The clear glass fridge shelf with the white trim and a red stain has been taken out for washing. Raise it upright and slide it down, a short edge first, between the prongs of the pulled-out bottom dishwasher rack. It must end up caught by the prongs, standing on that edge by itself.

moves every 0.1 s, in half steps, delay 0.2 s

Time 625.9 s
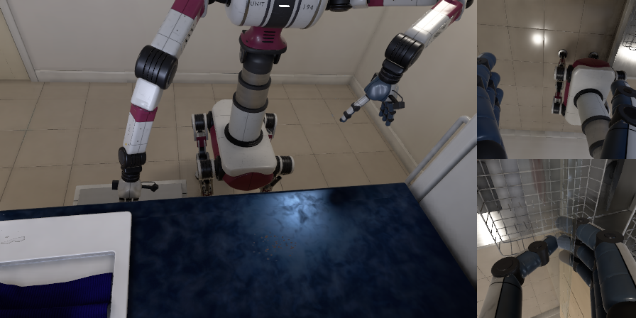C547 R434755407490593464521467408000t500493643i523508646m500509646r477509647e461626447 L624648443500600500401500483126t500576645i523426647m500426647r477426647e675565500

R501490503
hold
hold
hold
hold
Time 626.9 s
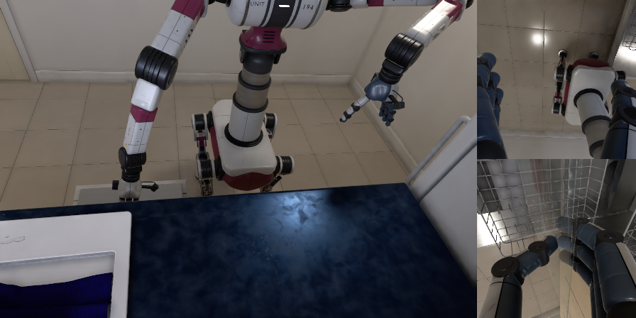C547 R434755408491593464522467408000t500493643i523508646m500509646r477509647e461627447 L624648443500600500401500483126t500576645i523426647m500426647r477426647e675565500

R494498552497504501500
R492500562
R490506570498504499500
R489510572498504499500
R489514572
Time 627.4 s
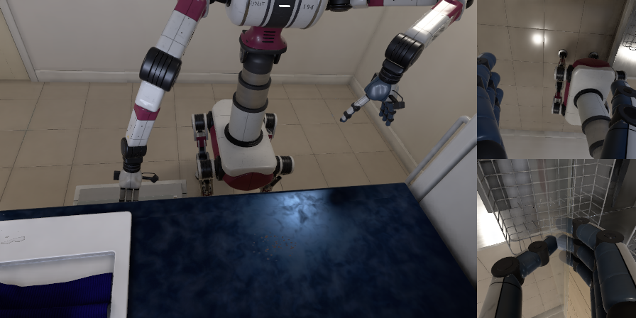C547 R432756419490592463520465408000t500493643i523508646m500509646r477509647e464627446 L624648443500600500401500483126t500576645i523426647m500426647r477426647e675565500

R490516566500504500500
R493520553
R492520542500502500500
R496512528
R497506517
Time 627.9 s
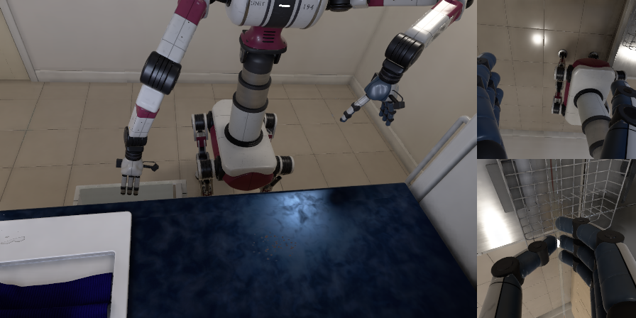C547 R430760434489592462517464408000t500493643i523508646m500508645r477508646e463632449 L625648444500600500401500483126t500576645i523426647m500426647r477426647e675565500

R499500509500502500500
hold
hold
R501498503t500521488i500489495m500490496r500489495
R500500504t500508497i500496499m500496499r500496499
R500498504t500499500i500501500m500501500r500501500
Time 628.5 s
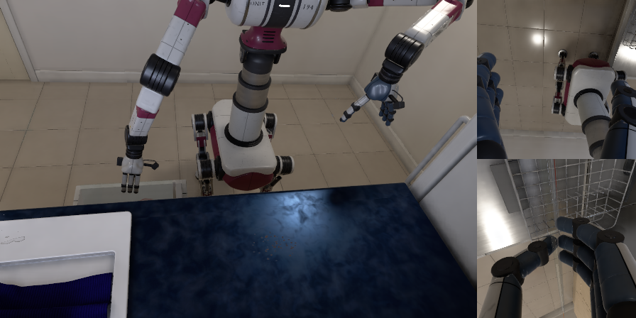C547 R429763438489592462516463408000t500493644i523508646m500508645r477508646e462635450 L624648443500600500401500483126t500576645i523426647m500426647r477426647e675565500

Rt500498500i500502500m500502500r500502500
R500488504t500498499i500503500m500503500r500503500
R499476511t500497499i500504500m500504500r500504500
R497456517t500487499i500512500m500513500r500512500
R497440521t500478500i500519500m500520500r500519500
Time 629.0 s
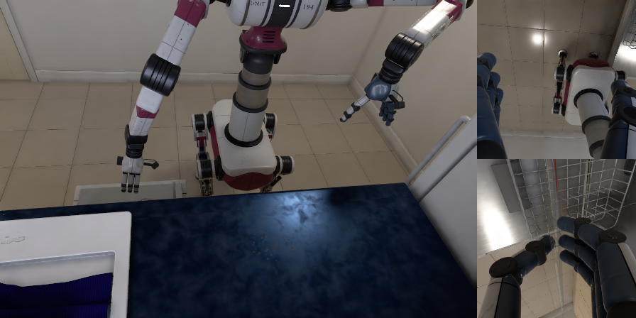C547 R429762439489592462516464408003t500489645i523510646m500510646r477510646e462635450 L625648444500600500401500483126t500576645i523426647m500426647r477426647e675565500

R496424523t500475501i500521500m500522501r500521500
R496412519i500517500m500516501r500517500
R498406512e502420473
R499408506m500504500
R501414503
